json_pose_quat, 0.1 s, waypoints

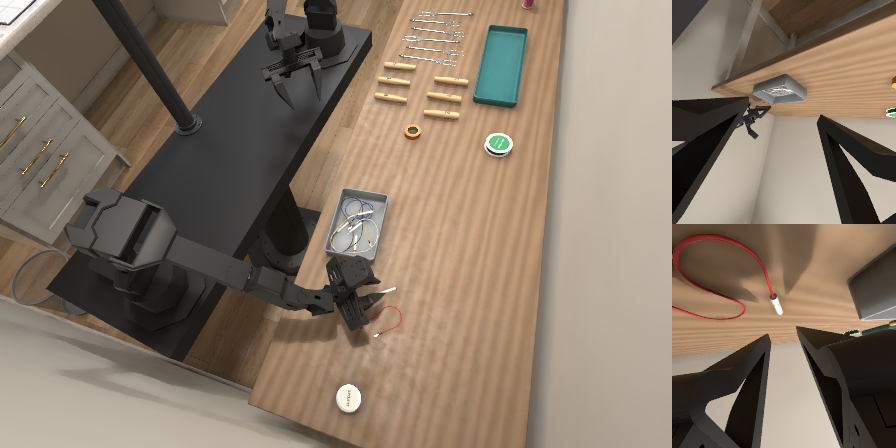R 561 -280 48, 56 56 -60, -71 70 -1, 26. L 228 61 168, 57 -52 -63, 68 73 0, 66. Camera 653 -506 818, -28 38 -88, 90 42 -11
{"right": {"position": [0.561, -0.280, 0.048], "rotation": [0.411, -0.346, 0.826, 0.168], "gripper": 0.026}, "left": {"position": [0.228, 0.061, 0.168], "rotation": [0.398, 0.329, 0.842, -0.155], "gripper": 0.066}}

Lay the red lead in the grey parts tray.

{"right": {"position": [0.562, -0.284, 0.044]}, "left": {"position": [0.228, 0.061, 0.167], "rotation": [0.394, 0.326, 0.845, -0.155]}}
